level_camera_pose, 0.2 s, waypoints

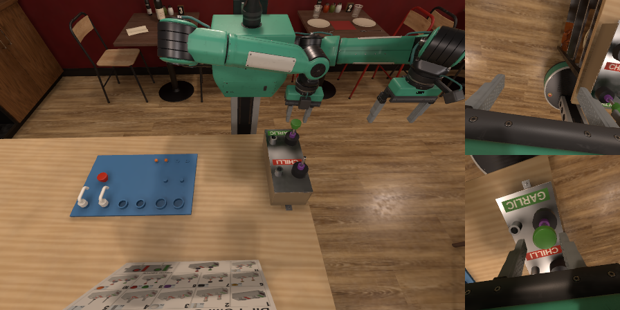R 224 530 580, 0 100 0, 100 0 -9, 49. L 468 441 483, 0 100 0, -100 0 0, 110. Base. Camera 758, -1 79 62, 100 1 0
R556632395500600500600500491049 L617610371500600500400500500110 B500500500

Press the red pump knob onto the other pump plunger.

R546627393500600500600500491049
